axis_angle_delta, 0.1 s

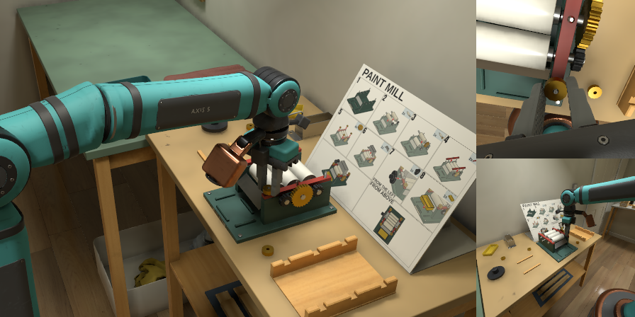R 583 236 109, 0 0 -100, 59 -81 0, 25. Camera 280 -737 844, 20 81 -55, 97 -23 1

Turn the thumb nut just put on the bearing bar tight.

position: -0.1 0.0 0.0; rotation: -0.44 0.56 0.70 0.1; gripper: 3.6
